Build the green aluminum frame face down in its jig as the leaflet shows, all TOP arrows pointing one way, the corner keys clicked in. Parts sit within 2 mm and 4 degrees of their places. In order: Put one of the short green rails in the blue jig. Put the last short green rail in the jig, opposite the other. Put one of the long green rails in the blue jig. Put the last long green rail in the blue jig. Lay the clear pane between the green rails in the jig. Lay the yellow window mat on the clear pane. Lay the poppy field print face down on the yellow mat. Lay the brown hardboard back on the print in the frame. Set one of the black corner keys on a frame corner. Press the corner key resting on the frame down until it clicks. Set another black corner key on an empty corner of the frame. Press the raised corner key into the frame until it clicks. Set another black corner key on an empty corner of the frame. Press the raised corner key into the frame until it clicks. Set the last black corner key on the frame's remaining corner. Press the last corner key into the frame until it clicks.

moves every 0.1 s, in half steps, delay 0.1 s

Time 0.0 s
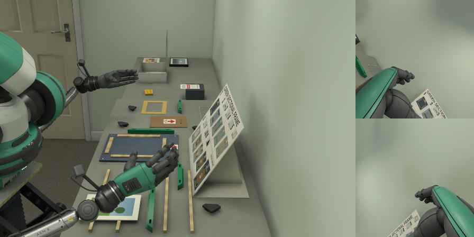C524 R485621466531482593585462464096t515488623i521606624m504606625r487607622l472604602e374659400 L445627639575482436437509423096t515512623i521394624m504394625r487393622l472396602e346684598

hold
Lm500502500
Li498500500m500519499r500511501l500502501
Li496500500m500544485r500542494l502524507
Li495500500m502554462r502563467l506554496
Lm502540457r503550448l507560468
Li498500500m502517470l505537455
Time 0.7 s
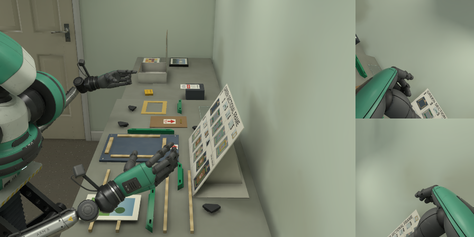C524 R485621466531482593585462464096t515488623i521606624m504606625r487607622l472604602e374659400 L445627639575482436437509423076t515512623i517395624m505448598r489451601l476439605e346684598

Ll501510466
Lm500501494l500500486
Li500501500m500500495r500499495l500499494
L506502506504502504500t500494501i500506501
L515506517512504511500t500489501i500511501
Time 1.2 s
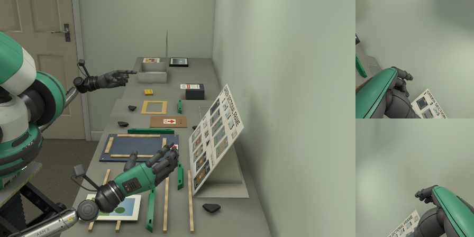C524 R485621466531482593585462464096t515488623i521606624m504606625r487607622l472604602e374659400 L446627640575484436436509424069t515511623i515397624m506457574r490460567l479461560e346683599

L525512529520508522500t500488501i500514501
L536516540529512530500t500487500i500514500
L545520548538514536500t500488500i500513500
L551522551542514537500t500487500i500513500
L551522551545514537500t500487500i500512500
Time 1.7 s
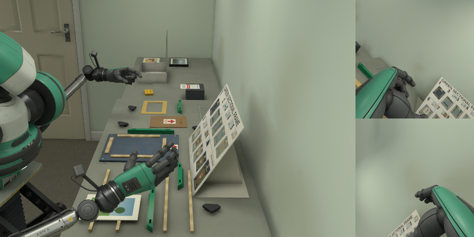C524 R485621466531483593585462464096t515488623i521606624m504606625r487607622l472604602e374659400 L454633649568518429427510433040t515492624i515417625m506457574r490460566l479461560e349673616

L552522550548514534500t500489500i500505500
L552524550549512533500t500492500i500505500
L554524548549512533500t500498499i500506499l500500499e552418555
L554524548550514531500t501485497i502520496m500500498r500500497l500500498
L554526548552514530500t500498500i499500500m500500501r499500500l501500500
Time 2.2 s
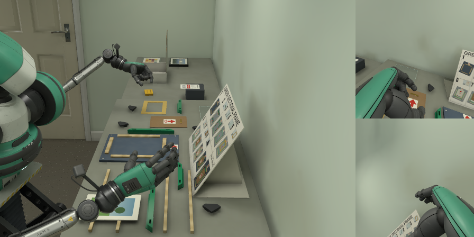C524 R485621466531483593585462464096t515488623i521606624m504606625r487607622l472604602e374659400 L467641663544566440415511449021t515479624i516430625m506457574r490460566l478461559e362652635

L554526548554514527500t501489498i501508498m500500499r500500499l501500499
L553528545554514524500t499506502i498491502m500500501r500500501l500500501
L553528545554514521500i499494501r500500501
L552530547556514520500t499507501
L548528543553512517500
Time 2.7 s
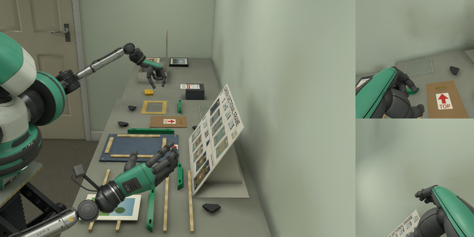C524 R485621466531483593585462464096t515488623i521606624m504606625r487607622l472604602e374659400 L481649678518595476406509467018t515477625i515430625m506457574r490460566l478461559e380635641

L542524537548510513500
L533520529538508509500
L522514521527506506500
L512508511516504504500
L504502504
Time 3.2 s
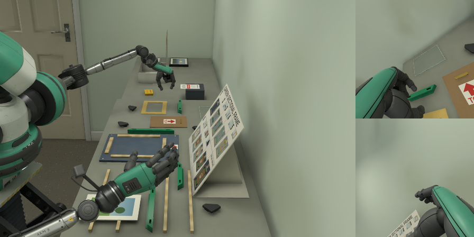C524 R485621466531483593585462464096t515488623i521606624m504606625r487607622l472604602e374659400 L489655687506599509403508478020t515478624i515429625m506457574r490460566l478461560e391628641

hold
hold
hold
L500500500501500499500
L501502501
L503506503501500501500
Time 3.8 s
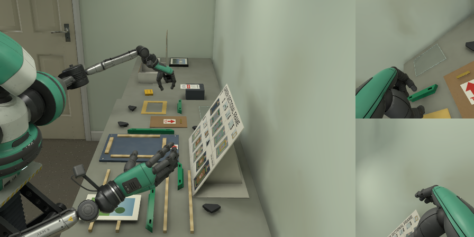C524 R485621466531482593585462464096t515488623i521606624m504606625r487607622l472604602e374659400 L490656687506599511403509479020t515478624i515429625m506457574r490460566l478461560e391628641

L506512503501500501500
L509516503504500501500e506508497
L509520503507500501500e508510497
L511522503507502501500e508510497
L514522502507502501500e510506496
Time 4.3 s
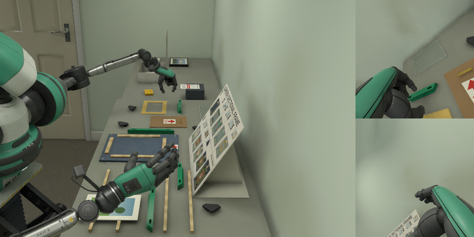C524 R485621466531482593585461464096t515488623i521606624m504606625r487607622l472604602e374659400 L492660688505599515402508480020t515478624i515429625m506457574r490460566l478461560e393629641

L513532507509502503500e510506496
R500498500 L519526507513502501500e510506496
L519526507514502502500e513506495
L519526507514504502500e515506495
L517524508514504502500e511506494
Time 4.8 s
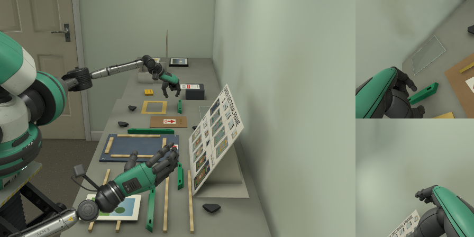C524 R485621466531483593585462464096t515488623i521606624m504606625r487607622l472604602e374659400 L496667690503597524402507482020t515478624i515429625m506457574r490460566l478461560e396631640

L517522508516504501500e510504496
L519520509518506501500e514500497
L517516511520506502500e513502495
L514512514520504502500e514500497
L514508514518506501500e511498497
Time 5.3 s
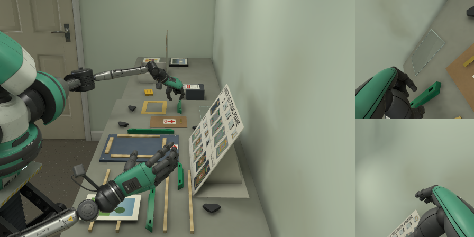C524 R485621466531483593585462464096t515488623i521606624m504606625r487607622l472604602e374659400 L501672693502592540401507488020t515478624i515429625m506457574r490460566l478461560e399631639

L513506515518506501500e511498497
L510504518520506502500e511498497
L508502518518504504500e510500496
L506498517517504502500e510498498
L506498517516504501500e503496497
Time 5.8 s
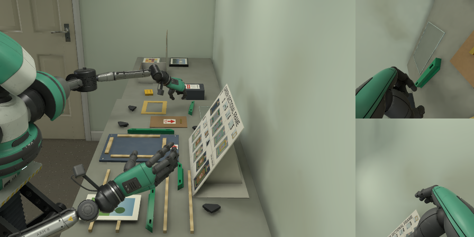C524 R485621466531483593585462464096t515488623i521606624m504606625r487607622l472604602e374659400 L504673698502584555400506494020t515478624i515429625m506457574r490460566l478461560e402631638

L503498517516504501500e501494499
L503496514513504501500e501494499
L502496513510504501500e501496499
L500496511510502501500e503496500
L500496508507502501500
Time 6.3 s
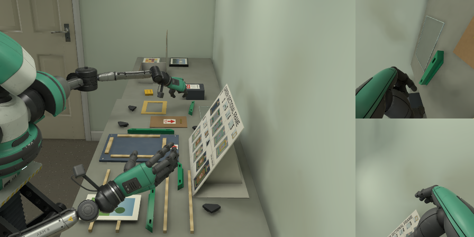C524 R485621466531482593585462464096t515488623i521606624m504606625r487607622l472604602e374659400 L505672703504576565400506499020t515478624i515429625m506457574r490460566l478461560e403630637

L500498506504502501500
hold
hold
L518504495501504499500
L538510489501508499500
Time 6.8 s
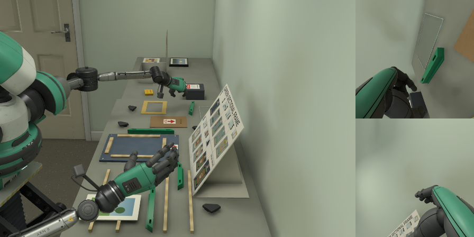C524 R485621466531482593585462464096t515488623i521606624m504606625r487607622l472604602e374659400 L506672704504574567400505500020t515478624i515429625m506457574r490460566l478461560e404630637

L556516484500512500500
L565518484500514500500
L558516483500512500500
L539510488501508499500
L518504492501504499500
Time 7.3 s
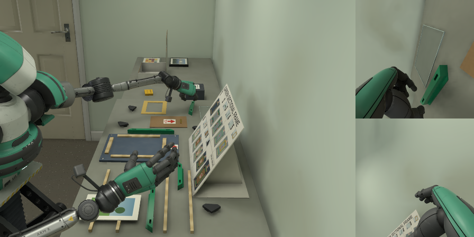C524 R486621466531483593585462464096t515488623i521606624m504606625r487607622l472604602e374659400 L521677699511575566401505511020t515478624i515429625m506457574r490460566l478461560e423638625

L504500498
hold
hold
L500514500
L499526499
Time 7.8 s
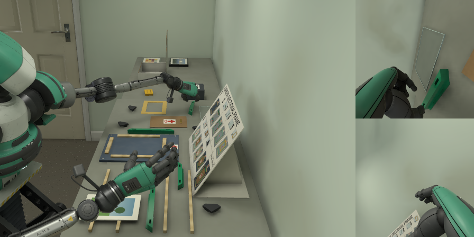C524 R485621466531483593585462464096t515488623i521606624m504606625r487607622l472604602e374659400 L522677699512574566401506512020t515478624i515429625m506457574r490460566l478461560e424637624

L499530499
L500528500
L500524500
L500520500
L499512499
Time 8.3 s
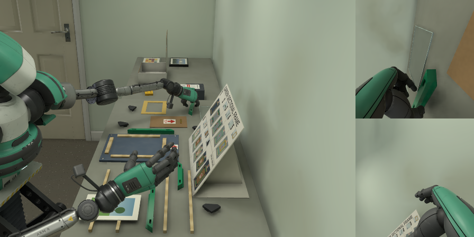C524 R485621466531483593585462464096t515488623i521606624m504606625r487607622l472604602e374659400 L522685699512574566401506512020t515478624i515429625m506457574r490460566l478461560e426639622

hold
hold
Lt500497500i500502500
Lt500495500i500504500
hold
Lt500496500i500504500
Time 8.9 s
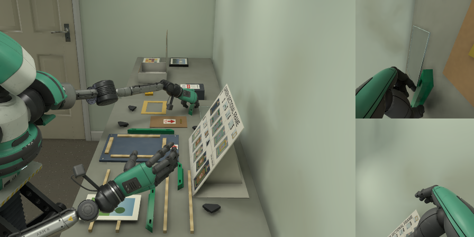C524 R485621466531483593585462464096t515488623i521606624m504606625r487607622l472604602e374659400 L522686699512574566401506512017t515476624i515431625m506457574r490460566l478461560e426640622

Lt500497500i500504500
Lt500497500i500504500
Lt500497500i500504500
Lt500496500i500504500
Li500505500
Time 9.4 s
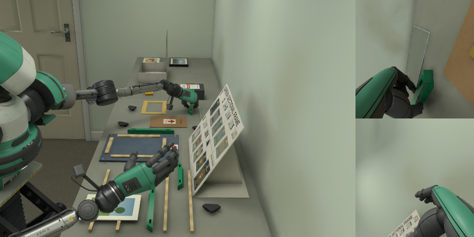C524 R485621466531483593585462464096t515488623i521606624m504606625r487607622l472604602e374659400 L522686699512574566401506512009t515470624i515436625m506457574r490460566l478461560e426640622

Lt500496500i500505500
Lt500496500i500503500
Lt501495498i501505498r500500499
Lt501489496i502511495m500500497r500500497l501500497
Lt502484494i503517493
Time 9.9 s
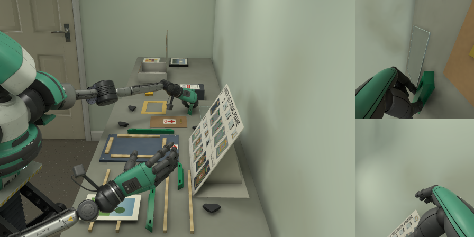C524 R485621466531482593585462464096t515488623i521606624m504606625r487607622l472604602e374659400 L522686699512574566401506512004t515467624i516440625m506457574r490460566l478461560e426640622

Li502515495m500500497r500500497
Lm500500497r500500497l501499497
Lm500500497
Lm500500497r500500497l500500498
Lm500500497r500499497l500500498
L500496500
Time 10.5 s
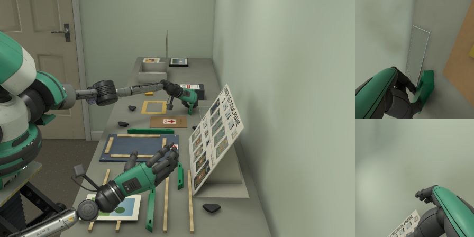C524 R485621466531482593585462464096t515488623i521606624m504606625r487607622l472604602e374659400 L522686699512574566401506512003t515466624i516441625m506456568r490460560l479460555e426640622

L500476500m500500497r500499498l500499498
L499454499
L491444483t501485495i503515494m500500497r500499498l500499498
L485444464
L482452447e431476553
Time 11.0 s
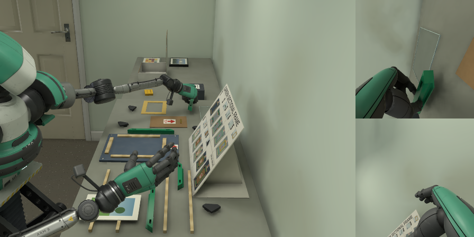C524 R486621466531482593585462464096t515488623i521606624m504606625r487607622l472604602e374659400 L521676697512574566401506512003t515466624i516441625m506456564r490459557l478459551e416639629

L474472423499498501500m500499499r499498499l500499500e425454550
L465494400499496501500
L460502385499496501500
L457504379497496500500
L456504378497496500500
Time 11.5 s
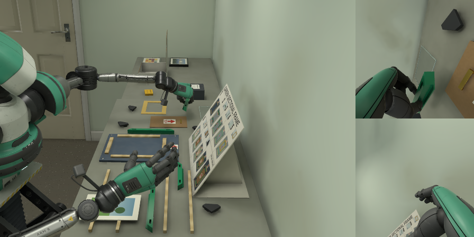C524 R485621466531482593585462464096t515488623i521606624m504606625r487607622l472604602e374659400 L514671676510574567401505510003t515466624i517441625m506455563r490457556l478458551e402626638

L457502379499496501500
L457500379499496501500
L457500379499494501500
L459500381
L460498379497496500500
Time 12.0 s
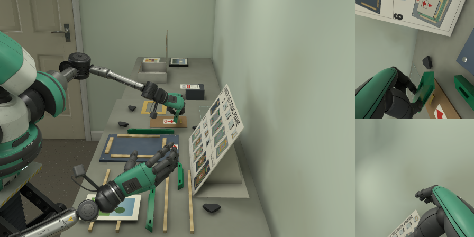C524 R485621466531482593585462464096t515488623i521606624m504606625r487607622l472604602e374659400 L503672643508574567400506506003t515466624i517441625m506455563r490457556l478458551e396616639

L459498381499496501500
L459498381500494500500
L460498379t503485495
L462500381500496500500
L465512395500496500500e550596462
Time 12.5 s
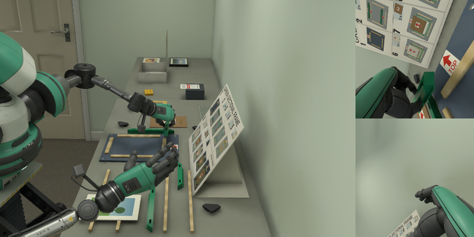C524 R485621466531482593585462464096t515488623i521606624m504606625r487607622l472604602e374659400 L492672610506574567400506502003t515466624i517441625m506455563r490457556l478458551e403629638

L471524414500496500500e543576461
L483534448
L492536479
L497526497
L500510500499500501500
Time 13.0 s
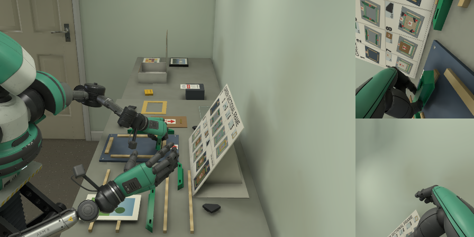C524 R485621466531482593585462464096t515488623i521606624m504606625r487607622l472604602e374659400 L485679592505574567400506500003t516467624i517441625m506455563r490457556l478458551e411646630

hold
hold
hold
hold
L503500503504498498500
L504502504507496498500
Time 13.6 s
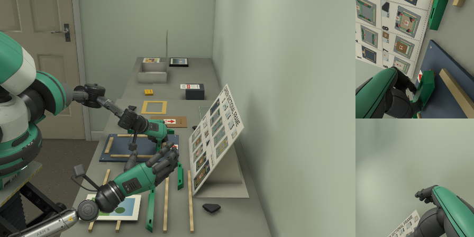C524 R485621466531482593585462464096t515488623i521606624m504606625r487607622l472604602e374659400 L485680592504574567400506500003t516467624i517441625m506455563r490457556l478458551e411646630

L503506503
L500510503
L500512500
L500510500
L500506500
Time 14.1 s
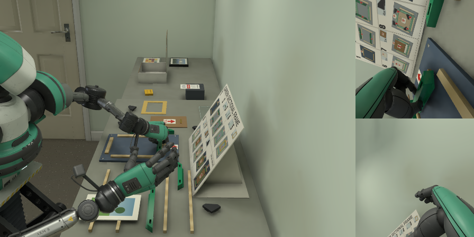C524 R485621466531482593585462464096t515488623i521606624m504606625r487607622l472604602e374659400 L486682593503572569400506498003t516467624i517441625m506455563r490457556l478458551e411648629

hold
hold
hold
Lt501492498i501507498
Lt500501500i500501500
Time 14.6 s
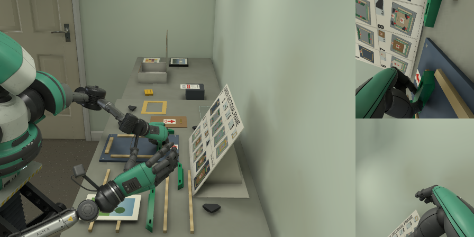C524 R485621466531482593585462464096t515488623i521606624m504606625r487607622l472604602e374659400 L486683593503572569400506498004t516467624i517441625m506455563r490457556l478458551e411648629

Li500499500
Lt500501500i500499500
L500500500t500501500i500498500
Lt500502500i500497500
Lt500506500i499494500m500501504r500502504l501502502
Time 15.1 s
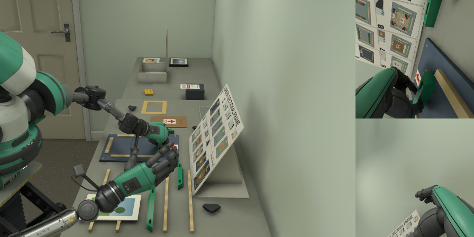C524 R485621466531482593585462464096t515488623i521606624m504606625r487607622l472604602e374659400 L486683593503572569400506498008t516470624i517439625m506455563r490457556l478458551e411648629

Li499494500m500501506r500501503l500501503
Lt500503500m500500507r500502507l501502505
Lt499501500i499498500l500501503
Lm500499504r500500504
Lm500500502r500500502l500500502
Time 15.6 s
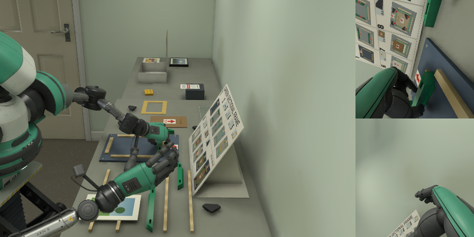C524 R485621466531482593585462464096t515488623i521606624m504606625r487607622l472604602e374659400 L486683593503572569400506498016t515475624i515432625m506456570r490460563l478460556e411648629

Lm500500502r500500502
Lm500500502
Lr500500501l501500502
L500488500
L500466500m500501501
L500454500l500501501
L500456497
